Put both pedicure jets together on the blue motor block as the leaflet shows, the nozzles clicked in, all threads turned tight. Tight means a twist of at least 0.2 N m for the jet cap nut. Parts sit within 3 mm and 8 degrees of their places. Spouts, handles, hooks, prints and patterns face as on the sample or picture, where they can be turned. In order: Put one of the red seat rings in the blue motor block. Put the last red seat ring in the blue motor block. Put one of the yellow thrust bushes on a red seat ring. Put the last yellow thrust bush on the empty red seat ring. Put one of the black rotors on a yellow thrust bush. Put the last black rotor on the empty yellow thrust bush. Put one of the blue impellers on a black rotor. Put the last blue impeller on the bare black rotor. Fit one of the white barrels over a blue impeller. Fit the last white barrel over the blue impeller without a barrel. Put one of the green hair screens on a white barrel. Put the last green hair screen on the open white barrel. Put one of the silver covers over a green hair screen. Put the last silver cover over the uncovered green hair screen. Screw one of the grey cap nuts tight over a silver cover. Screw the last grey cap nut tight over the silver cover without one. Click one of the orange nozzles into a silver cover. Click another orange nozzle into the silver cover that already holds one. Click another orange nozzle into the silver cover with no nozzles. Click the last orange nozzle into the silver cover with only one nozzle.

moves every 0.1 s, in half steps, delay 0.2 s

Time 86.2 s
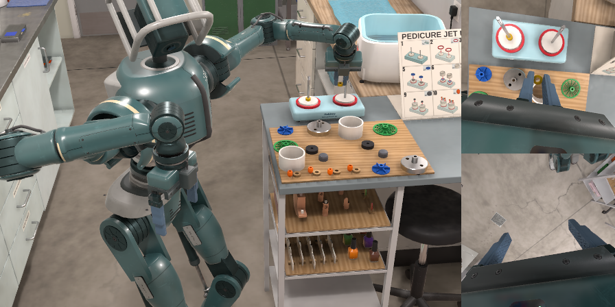C532 R467687490500600499545501589110e393647489 L581714705502591542600500496017e518676721

L532492593
L529504585500498500500
L520516558
L510524527
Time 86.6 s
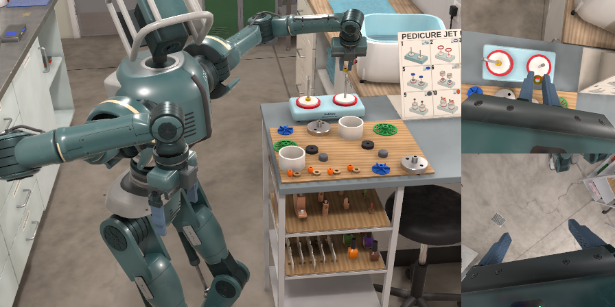C532 R467687490500600499545501589110e393647489 L588712724501591542600500497017e517676722

L504518507
hold
hold
hold
